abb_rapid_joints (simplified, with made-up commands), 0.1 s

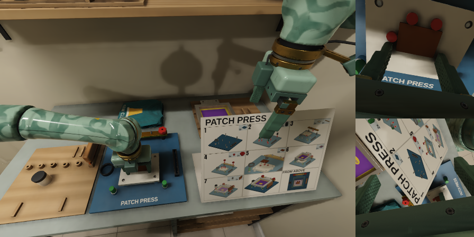R joints 128 46 -99 117 -102 113 -48, 396 -186 325, 0 0 -100, -99 17 0, 110. L joints 91 39 -108 121 100 -88 117, 378 146 58, 0 0 -100, 12 -99 0, 64. Torso joints 330. Base. Camera 150 2 549, 71 1 -71, 2 -100 0
T_ROB_R: MoveAbsJ [128.3,45.9,-99.2,116.9,-102.2,113.1,-47.7], v10, fine, tool0;
T_ROB_R: g_MoveTo 110.0;
T_ROB_L: MoveAbsJ [91.3,39.0,-108.1,120.7,100.0,-87.9,117.5], v10, fine, tool0;
T_ROB_L: g_MoveTo 64.2;
Set_torso [330.4];
Set_base [0.0,0.0,0.0];

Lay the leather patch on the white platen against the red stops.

T_ROB_L: MoveAbsJ [91.3,39.0,-108.1,120.6,100.0,-87.9,117.4], v10, fine, tool0;
T_ROB_L: g_MoveTo 69.3;
